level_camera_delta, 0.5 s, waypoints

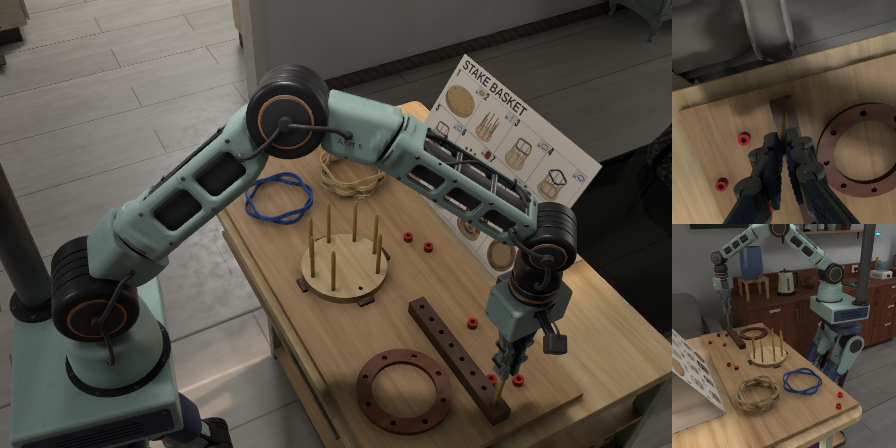R 264 889 599, 0 100 1, -89 1 -46, 6. Base. Camera 1874, 0 70 71, 100 0 0

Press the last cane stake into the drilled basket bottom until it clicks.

R452468557500500500494
